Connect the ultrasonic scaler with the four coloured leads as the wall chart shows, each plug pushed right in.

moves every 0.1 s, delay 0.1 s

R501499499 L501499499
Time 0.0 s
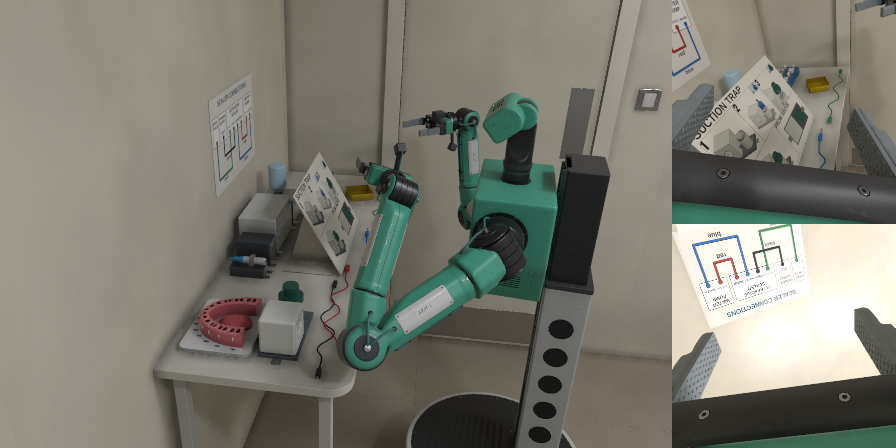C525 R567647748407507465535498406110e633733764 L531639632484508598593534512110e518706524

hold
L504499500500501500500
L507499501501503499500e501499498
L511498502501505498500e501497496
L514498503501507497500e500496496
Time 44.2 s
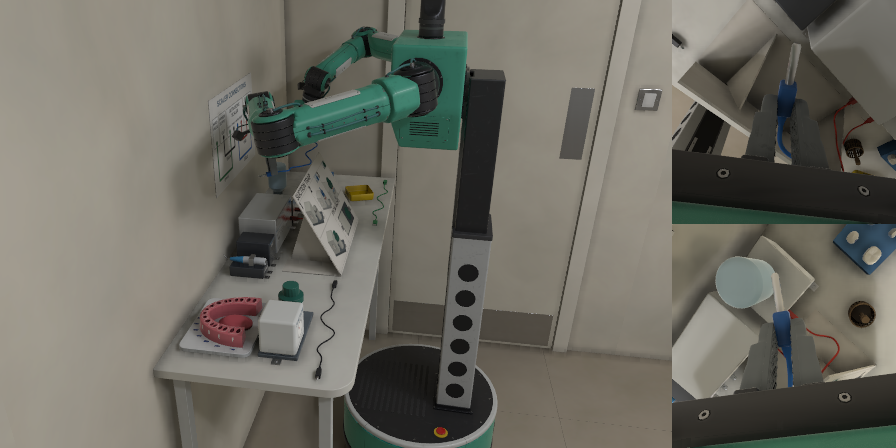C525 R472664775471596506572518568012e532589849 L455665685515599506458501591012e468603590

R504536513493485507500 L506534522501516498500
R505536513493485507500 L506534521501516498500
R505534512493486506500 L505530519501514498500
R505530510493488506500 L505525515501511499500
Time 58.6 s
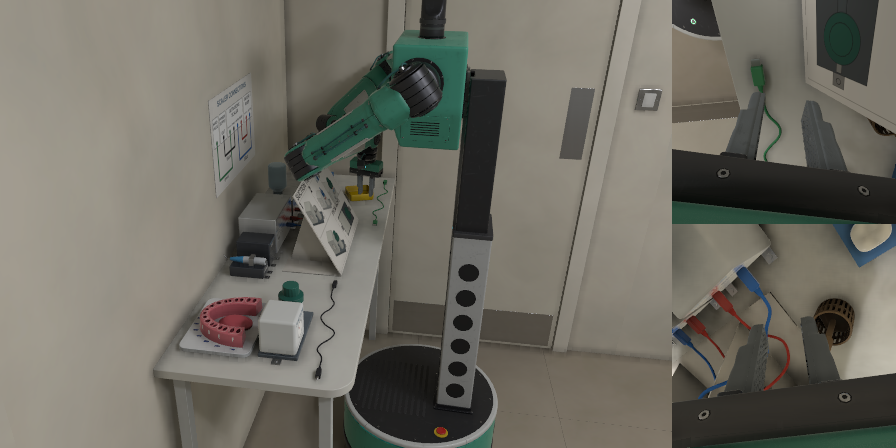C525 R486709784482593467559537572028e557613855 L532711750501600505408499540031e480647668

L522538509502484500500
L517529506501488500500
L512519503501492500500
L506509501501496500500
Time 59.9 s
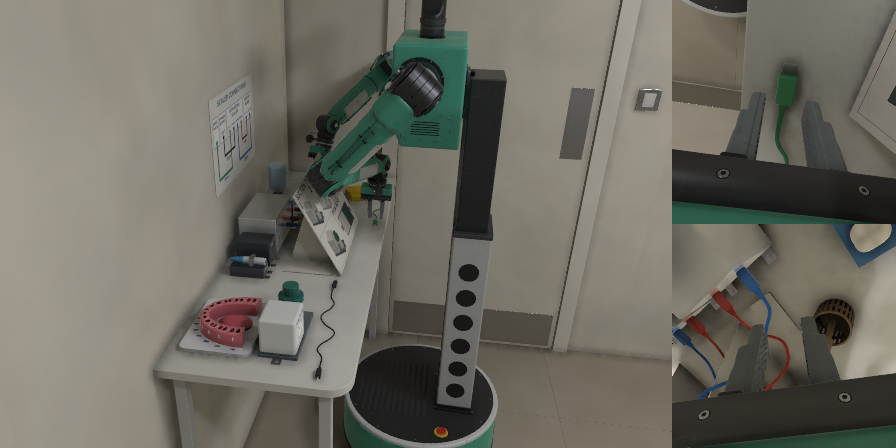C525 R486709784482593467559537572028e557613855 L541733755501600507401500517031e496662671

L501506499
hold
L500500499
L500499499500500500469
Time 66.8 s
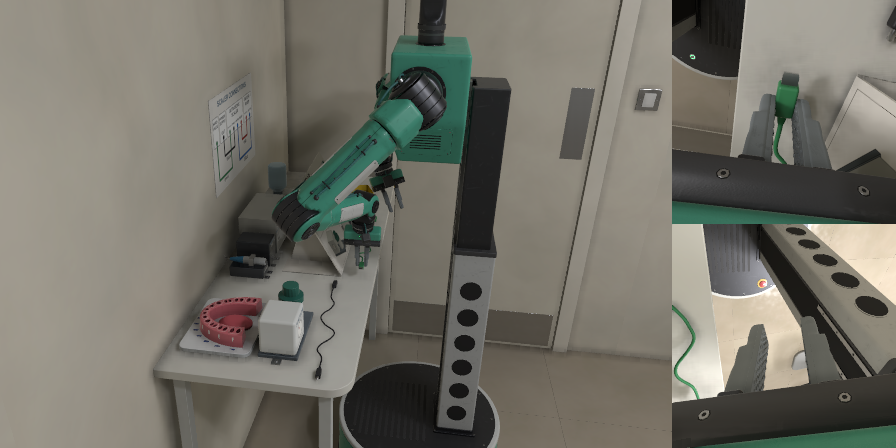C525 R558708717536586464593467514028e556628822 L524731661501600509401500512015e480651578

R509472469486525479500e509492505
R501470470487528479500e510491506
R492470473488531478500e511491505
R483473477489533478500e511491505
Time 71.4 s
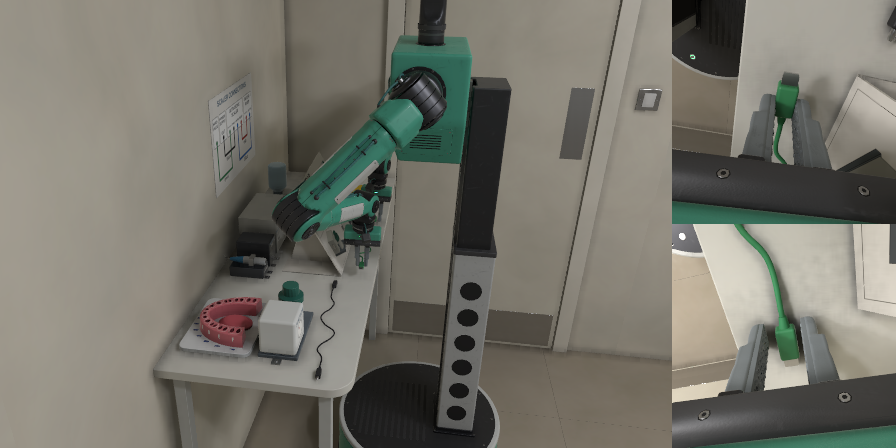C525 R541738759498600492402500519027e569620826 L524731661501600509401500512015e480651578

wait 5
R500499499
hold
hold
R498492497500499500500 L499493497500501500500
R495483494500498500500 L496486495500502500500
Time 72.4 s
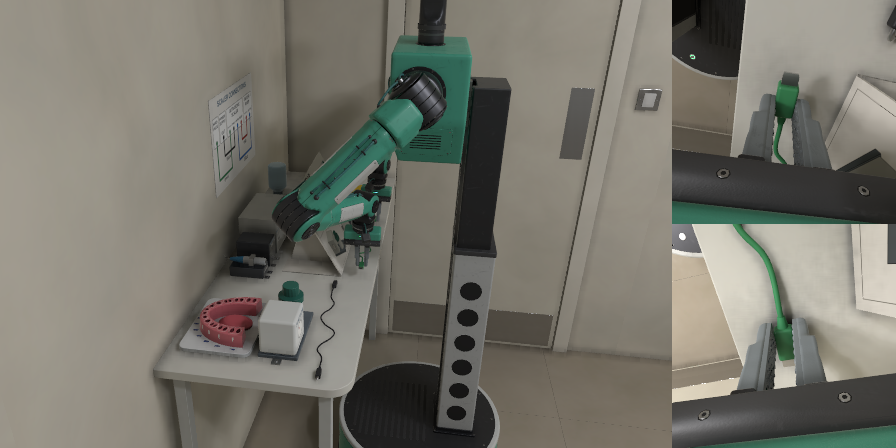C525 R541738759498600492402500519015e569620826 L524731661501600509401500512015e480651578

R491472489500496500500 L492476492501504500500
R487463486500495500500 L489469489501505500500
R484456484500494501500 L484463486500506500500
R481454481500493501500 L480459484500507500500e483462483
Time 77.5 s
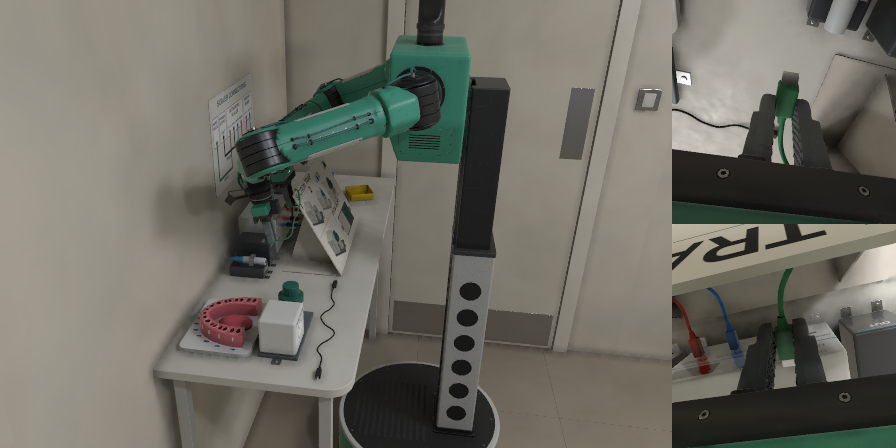C525 R469702705525597495481499402015e499630787 L457705649520598498511500599015e462608569

R500527492500498503500 L505526514501502502500
R499527493501499504500 L503524512501502502500
R499524494501499504500 L502521510
R499519496500499504500 L502516507500501502500
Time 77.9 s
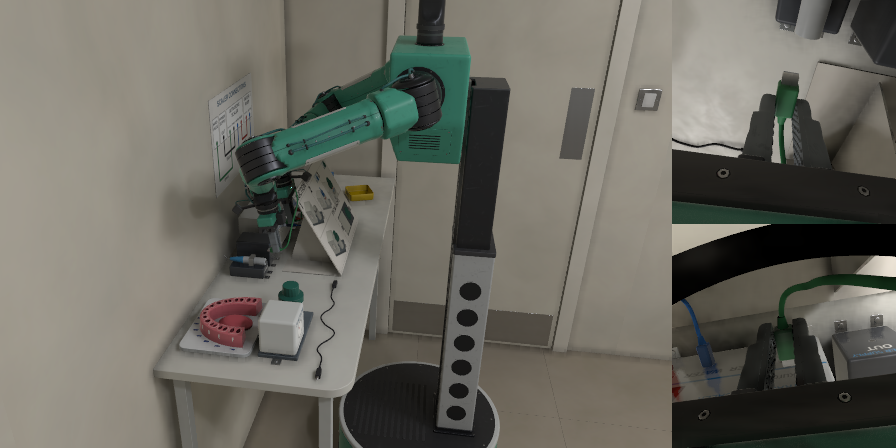C525 R469714701522598496485499401015e499636782 L459717656518598498514500599015e461615577

R499511498 L499511502
hold
hold
hold
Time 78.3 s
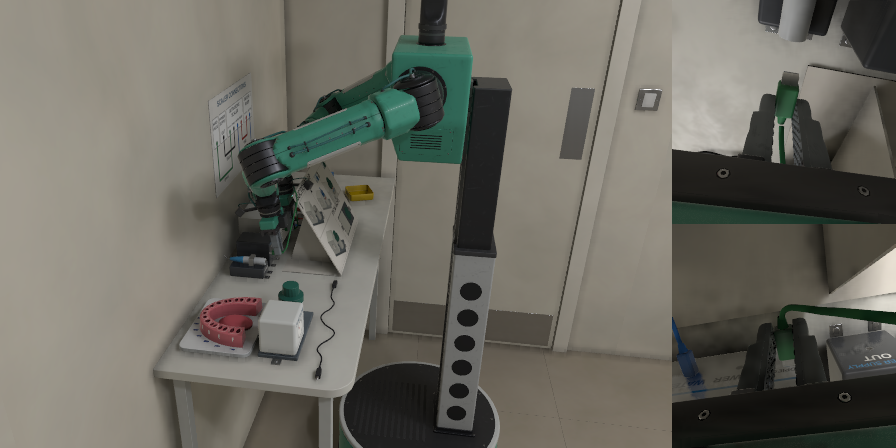C525 R469719699519598495485498401015e499638780 L460719658517599498515499599015e460618580

R500503503
hold
hold
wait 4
L500506498
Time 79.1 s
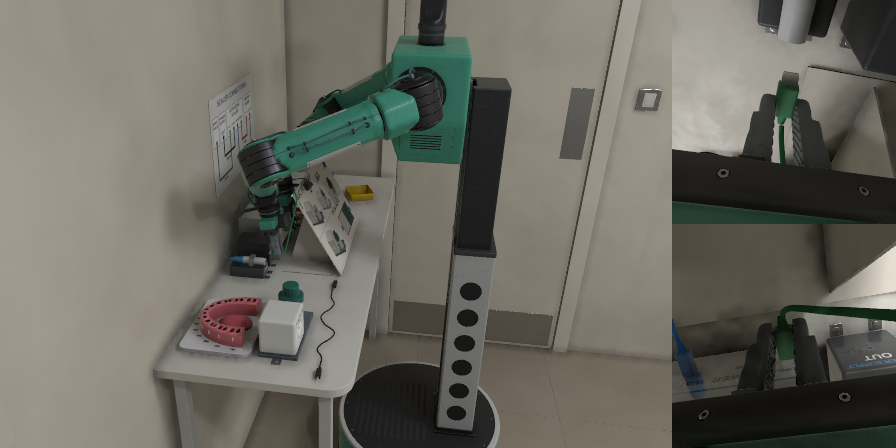C525 R468719699519598495485498401015e499638780 L460720658517598498515499599015e460618580

hold
hold
hold
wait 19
R501495503501500499500 L500499497
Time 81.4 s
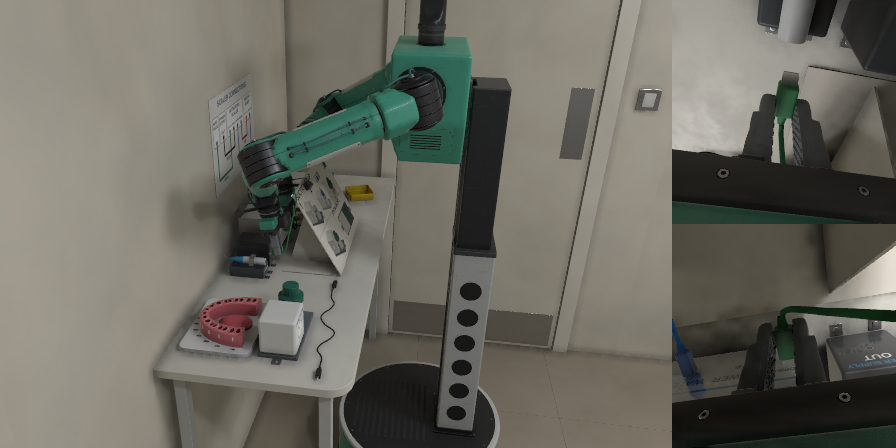C525 R468719699519598495485498401015e499638780 L460720658518598498515499599015e460618580

R501487503 L500491496499500500500
R501479503501500498500 L500482496499500499500
R502471502501500497500 L501472497499500498500e497483495
R502467500500501496500 L502466497e497479493
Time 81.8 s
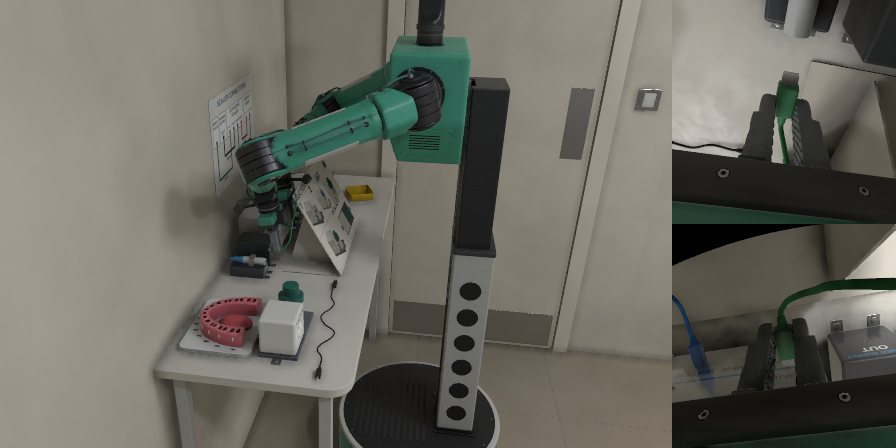C525 R468713700521598496485499401015e499636781 L459714657519598497515500599015e460616579

R502466500500501496500 L502465496499500498500e498480492
R500463501500502498500 L500463494500498499500e499480491
R498460502500503500500 L496460493500497500500
R495458503501505502500 L494457491500496501500
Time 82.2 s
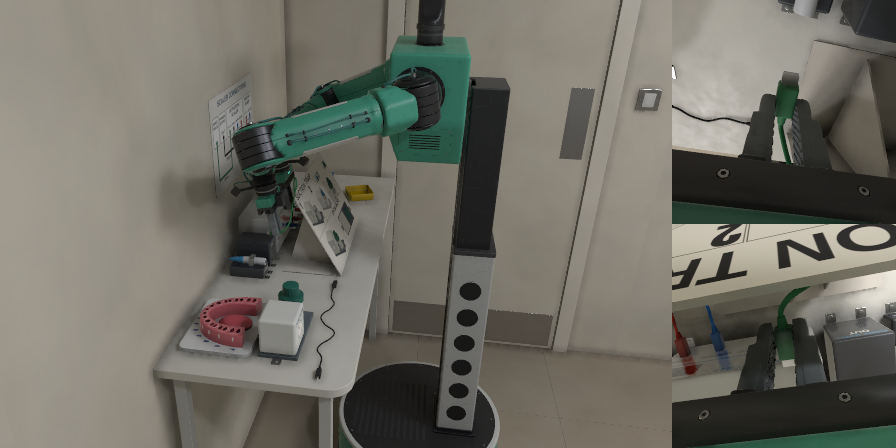C525 R468698700524597496483500401015e497630783 L459699655520598497513501599015e459606575

R493456503501506503500e494477507 L492454489500495501500
R493456503501506504500 L492454489500494502500
R493457503501506504500 L492454489500494502500
R494462503501506503500 L493458490499494502500e505477487
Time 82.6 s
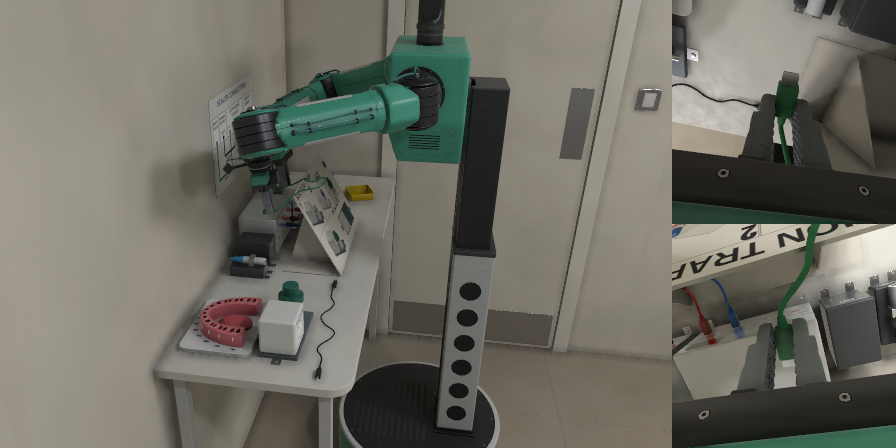C525 R464679702519598496474501403015e495620787 L455679651517598499506500600015e461596566

R494468502500505503500 L493463491499495501500e504479489
R496478502500503502500e498491501 L495473493500496501500e504486492
R498485501500502501500e498492500 L497481495
R501493501501501501500 L500491498
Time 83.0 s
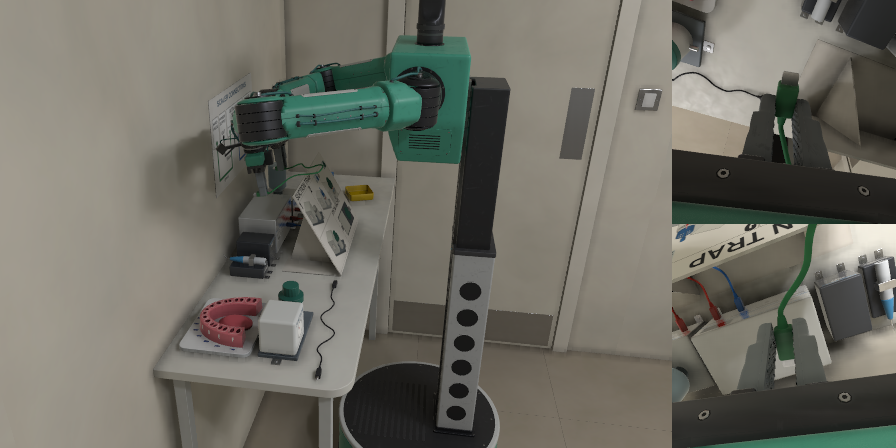C525 R462667703515599495468500405015e494614789 L452665647515599500499501600015e464587560

hold
hold
hold
R501499500
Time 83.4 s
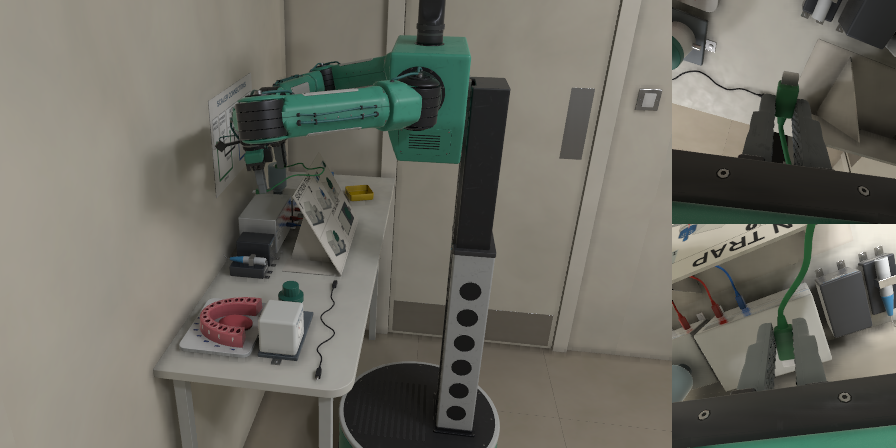C525 R462666703514599496468501405015e493613789 L451664647515599500499501600015e464586560

hold
L502500500
hold
hold
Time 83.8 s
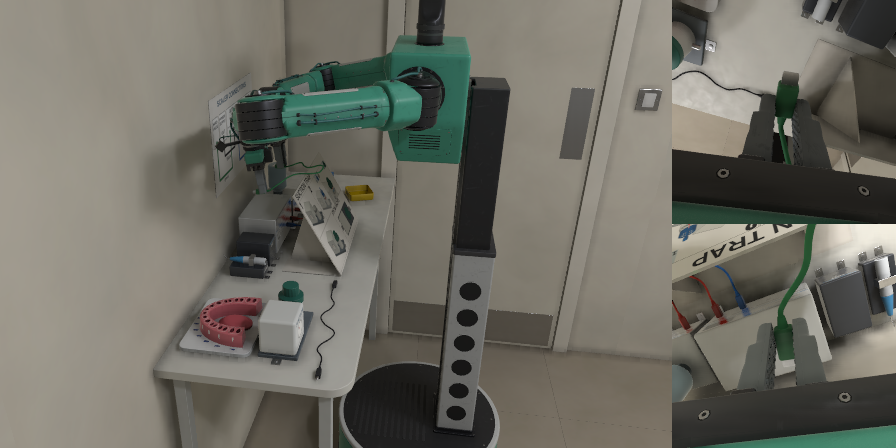C525 R461666703514599496468501405015e493613789 L451664647515599500499501600015e464586560

hold
hold
R501499505500503500500 L501498500500497501500
R501498510500506500500 L500497500500494501500
R502496515500509501500 L499496501500490501500
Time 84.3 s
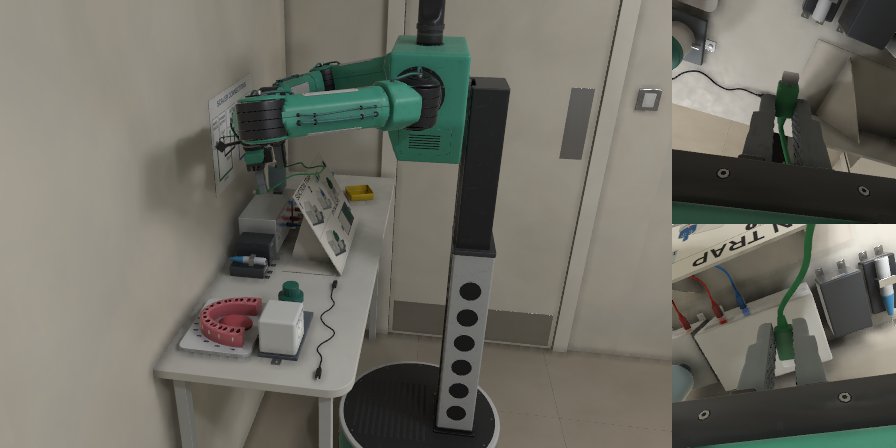C525 R461666703514599496466501406015e494613789 L451664647515599500497501600015e464586559

R502495519500511501500 L499495501499488501500
R502494522500513501500 L498494500499487501500
R501494523500513501500 L498494500500487501500
R501495522501513501500 L498494500500487501500
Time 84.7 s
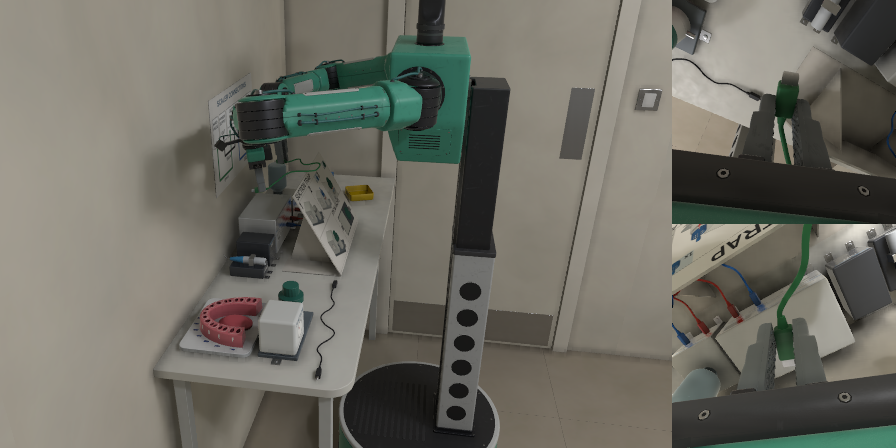C525 R462664711512599494452500413015e499612796 L450662647514599501480502598015e465585559

R501495522501513500500 L498495500500487501500
R501495522500514500500 L498495500500486501500
R501495522500514501500 L498495500500486501500e500495501
R502495522501513501500 L499494500499487501500
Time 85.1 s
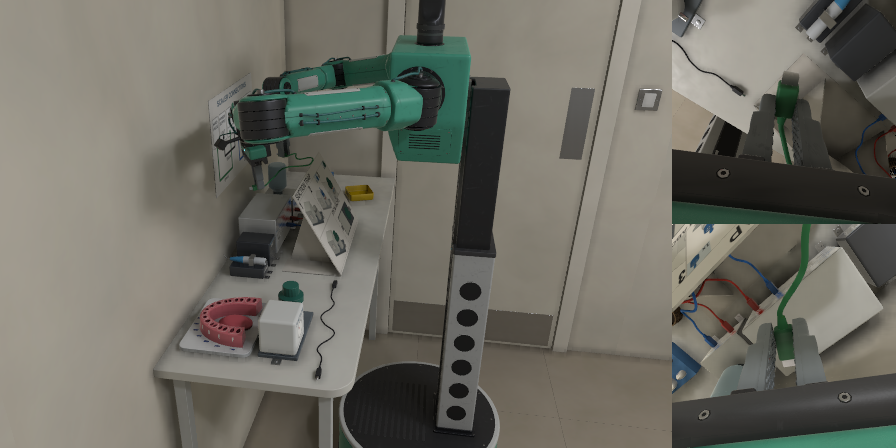C525 R462662721510599492435501424015e506611803 L449660647512599504461501592015e466585557

R502494522501513501500 L499494500499487501500
R501494522500513501500 L498494500500487502500
R501495522500513501500 L498495499500487501500
R501495522501513501500 L498495499500487501500
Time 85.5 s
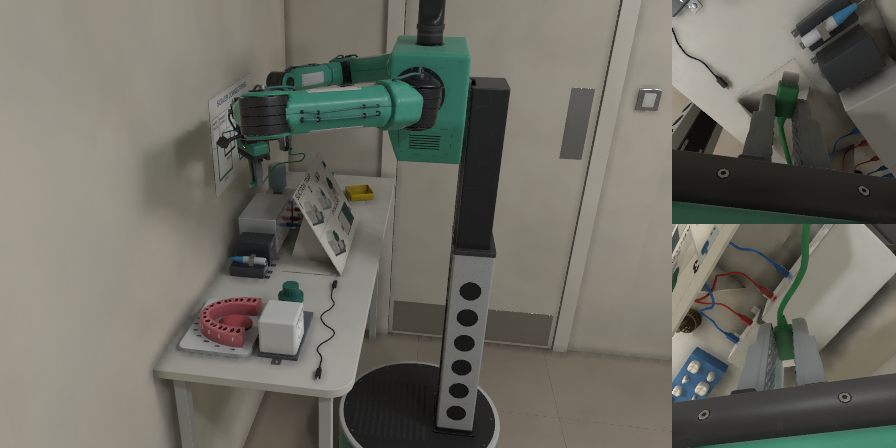C525 R462660730507599492421500439015e513609810 L448658647509599505443501582015e466582557

R501496522501513501500e515494512 L498496499500487501500
R501502521500512501500e515495511 L498504499500488501500
R501510518500511501500 L498514500500489501500
R501523511 L499525500500493501500
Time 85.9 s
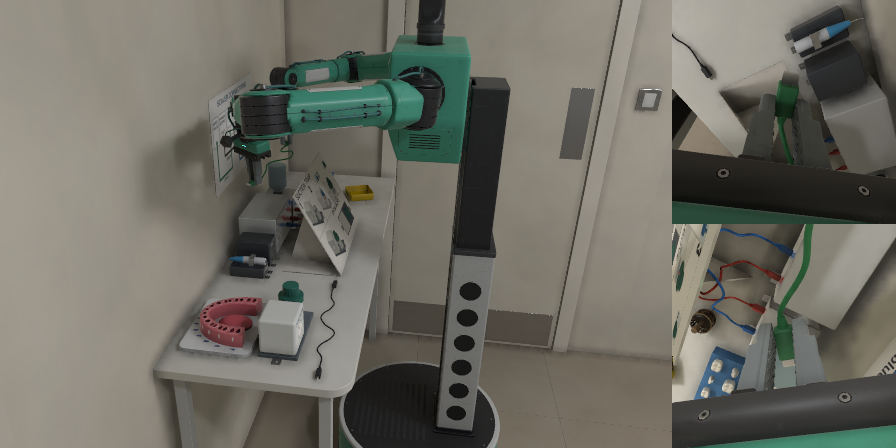C525 R462659740504600491411499455015e520607815 L446658647506600506428500570015e467582556

R501533504501502500500 L500533500
R501538501 L501537499e495516507
R500537500 L501537499
R501537500 L501535499
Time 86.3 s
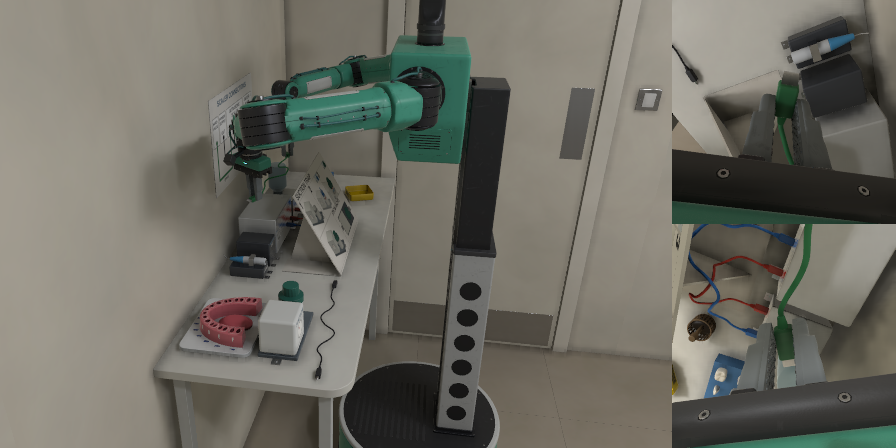C525 R462672743503600492408500461015e523612816 L446671647506600506424500565015e465589558

R502535500e500512495 L502533500
R501528500e500509496 L502526500
R501519500e499506497 L501518499
R501510500 L501510499
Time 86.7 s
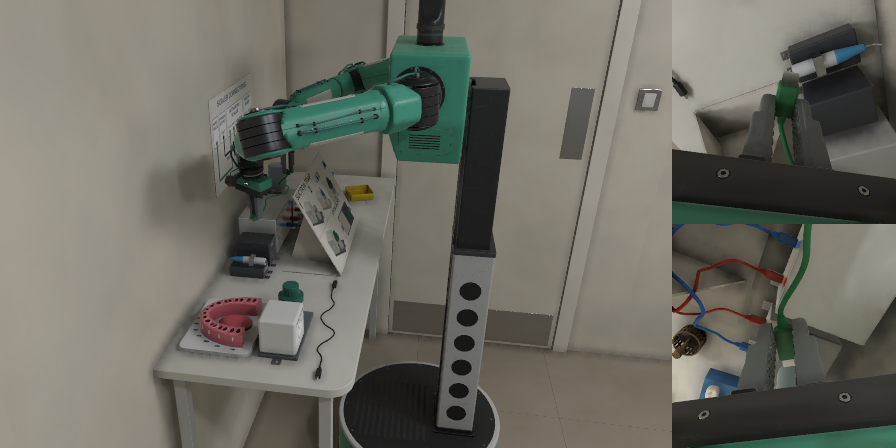C525 R462687743503600492408500460015e524617814 L446685647505600506424500565015e464595560

hold
hold
hold
hold
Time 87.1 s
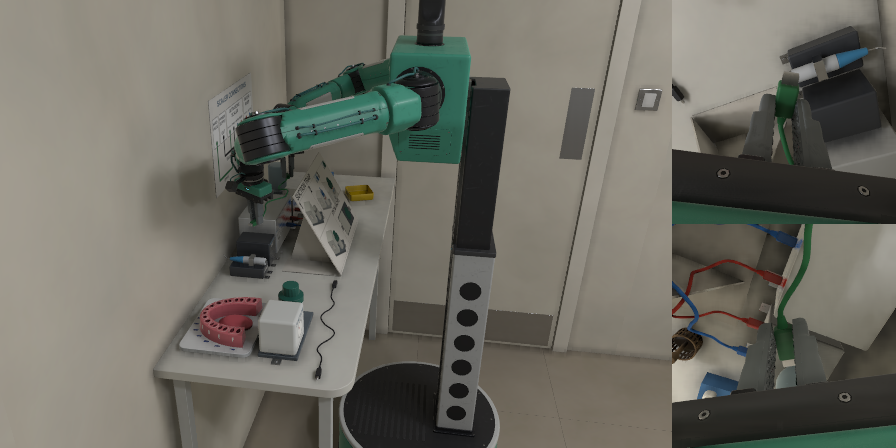C525 R462690743503600492408500461015e524618814 L446688647505600506424500565015e464597560

hold
hold
L501498499
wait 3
R502500496500497500500 L502501500500503500500
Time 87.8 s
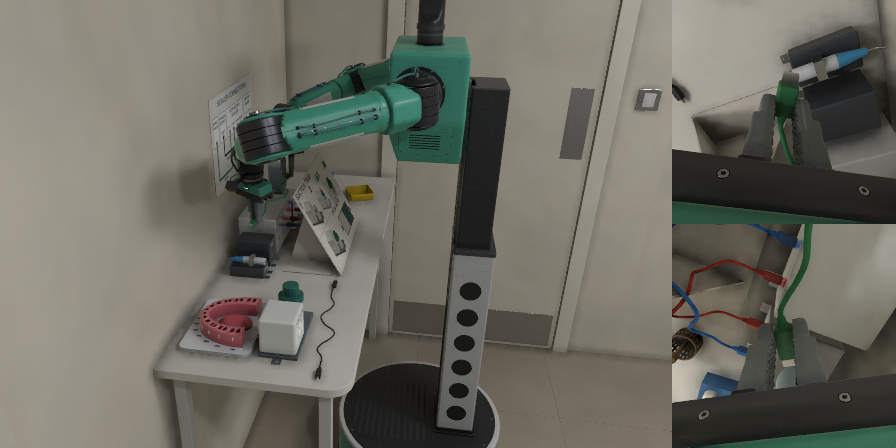C525 R462690743503600492408500461015e524618814 L446688647505600506424500565015e464597560

R503501492499494500500 L503503501499507500500
R503503488499490500500 L505505501499511500500
R503504484500486500500 L506506502500515500500
R504504481500484500500 L507507502500517500500
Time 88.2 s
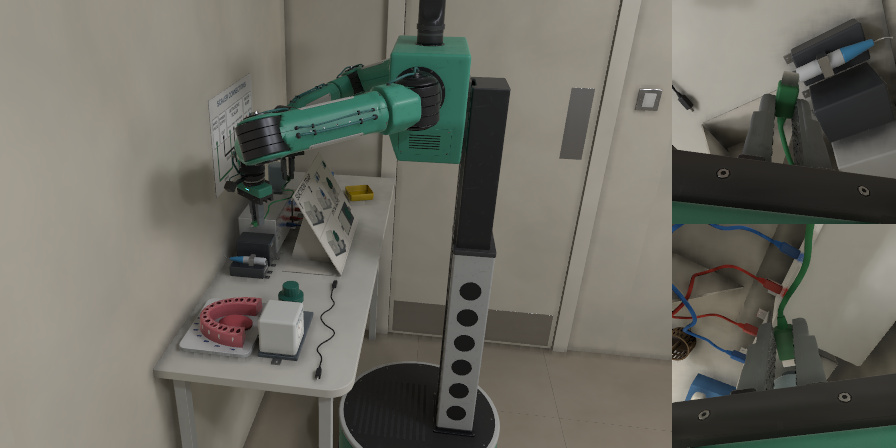C525 R463691740504600491413499450015e522619813 L447690647506600505433500574015e464597561

R505504479500482499500 L507507502500518500500
R505504478500481499500 L507507502500519500500
R505504478499481499500 L507507502500519500500
R505505479499482500500 L507507503500518500500
